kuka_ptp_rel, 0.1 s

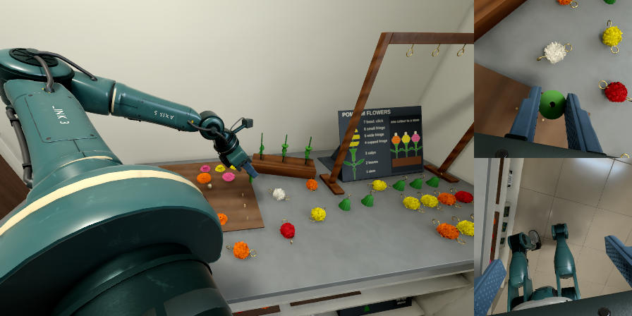R joints 144 35 -112 97 -47 97 -123, 388 -151 374, 0 0 -100, 0 -100 0, 110. L joints 30 118 -46 125 -74 31 -3, 384 420 158, 55 -18 -81, -28 -96 2, 27. Torso joints 348. Base. Head 55 32. Camera 81 73 497, 49 69 -54, 82 -58 0

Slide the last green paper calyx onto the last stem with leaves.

L: PTP_REL {A1 -1.93, A2 -1.08, A3 4.34, A4 -3.24, A5 -0.55, A6 2.92, A7 3.08}
L: GRIP(21.6)
